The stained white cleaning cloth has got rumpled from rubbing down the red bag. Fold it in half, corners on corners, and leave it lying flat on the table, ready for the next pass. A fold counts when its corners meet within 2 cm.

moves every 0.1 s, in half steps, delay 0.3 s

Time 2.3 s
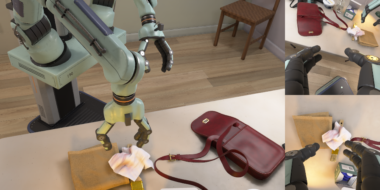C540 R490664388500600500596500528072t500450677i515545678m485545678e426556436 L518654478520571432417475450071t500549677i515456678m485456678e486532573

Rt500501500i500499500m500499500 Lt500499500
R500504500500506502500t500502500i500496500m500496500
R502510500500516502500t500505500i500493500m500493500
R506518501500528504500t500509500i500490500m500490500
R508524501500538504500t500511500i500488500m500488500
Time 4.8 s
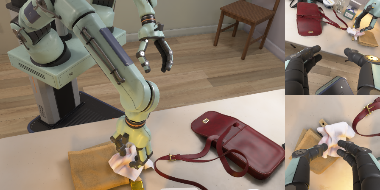C540 R494683389491599507583511445028t500474676i515524678m485524678e442569435 L518654478520571432417475450069t500547677i515455678m485455678e486532573

R500524500
R500518500
R500514500
hold
hold
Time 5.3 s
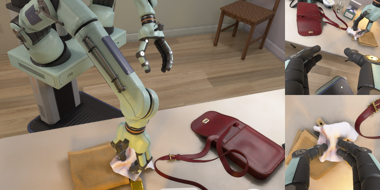C540 R494689389491599507583511445028t500474676i515524678m485524678e444572433 L518654478520571432417475450069t500547677i515455678m485455678e486532573

hold
Rt500503500i500497500m500498500
Rt500505500i500496500m500497500
hold
Rt500505500i500496500m500497501 L500500500
Rt500505500i500496501m500497501
Rm500497501
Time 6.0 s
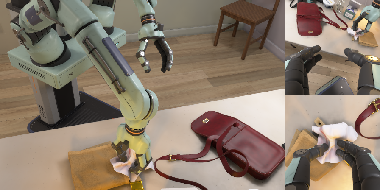C540 R494690389491599506583511445023t500476676i515522678m485522677e444572433 L518654478520571432417475450069t500547677i515455678m485455678e486532573

Rt500505500i500496500m500496500
Rt500504500i500496500m500496500
Rt500504500i500495500m500496500
Rt500505500m500496500
Ri500496500
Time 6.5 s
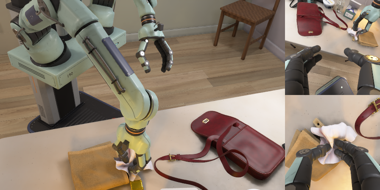C540 R494690389491599507583511445009t500484676i515516678m485516678e444572433 L518654478520571432417475450069t500547677i515455678m485455678e486532573

Rt500505500i500496500m500496500
Rt500505500
Rt500505500i500496501m500497501
R500502500t500505500m500496501
Ri500495500m500495500
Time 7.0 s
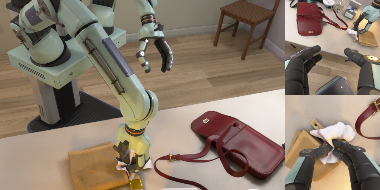C540 R494691389491599507583511445000t500490677i515509677m485510677e444572433 L518654478520571432417475450069t500547677i515455678m485455678e486532573

Rt500502499i500494500m500494500
Rt500507497i500495498m500495498
Rt500516493i500489495m500489495
Rt500524488i500484492m500484492
Rt500526486i500482491m500482491
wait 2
R500496500 L500502502497508494500t500496500i500504500m500504500
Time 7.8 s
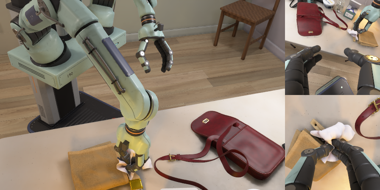C540 R494690389491599507583511445000t500492678i515507678m485508679e444572433 L518654478520571432417475450069t500547677i515455678m485455678e486532573

R500486502 L502502502495518491500t500495500i500505500m500505500
R500474502 L504504504491530489500t500495500i500505500m500505500
R500464502 L504504504488538485500t500495500i500505500m500505500e555518520
R500460502 L505506506486542483500t500495500i500505500m500505500
R500460502 L502508504486544483500t500497499i500502499m500502499
R500460502 L507508505486544483500t500492499i500507499m500507499
